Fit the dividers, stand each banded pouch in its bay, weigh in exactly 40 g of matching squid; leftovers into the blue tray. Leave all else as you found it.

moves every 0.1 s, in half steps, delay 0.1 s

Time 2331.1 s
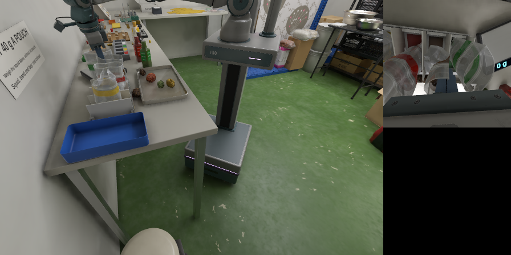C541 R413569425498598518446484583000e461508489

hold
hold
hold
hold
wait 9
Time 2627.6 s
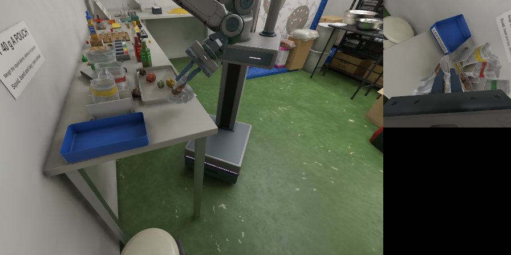C541 R492570386427563473431431522012e471495451

R500498500471526491500e506490493
R500500500471526491500e509486490
R500498500469524491500
R502500501470524489500e502496499
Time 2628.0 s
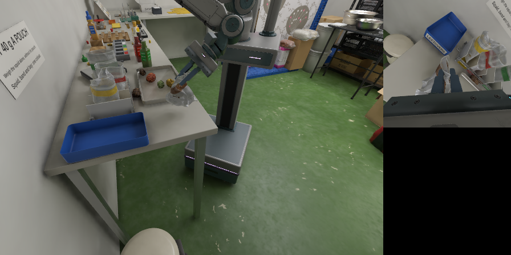C541 R492569386427562473433443548011e473493450

R500500500472526490500e506490493
R500498500472526490500
R502500501470526489500e495508503
R499500502470524489500e502498499
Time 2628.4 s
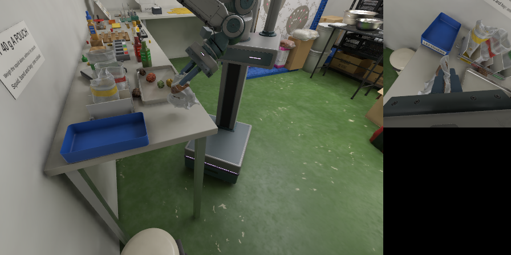C541 R492569386426562473440460569011e473492449

R500500500470524489500e505492497
R502498499472524490500
R500498500470526489500e501500498
R500500500470526489497e503492497
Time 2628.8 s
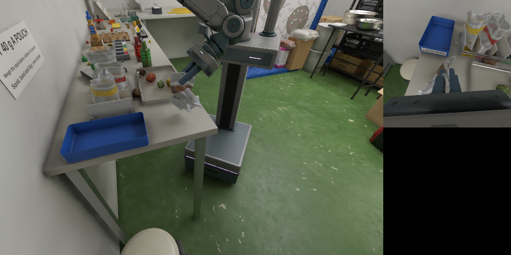C541 R492569386426562472452480585008e473492450

R500500500472522490500
R502500501483514493500
hold
hold
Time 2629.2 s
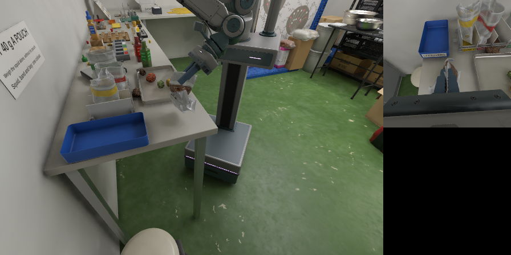C541 R492569386427562472464500593004e473492450

hold
hold
hold
hold
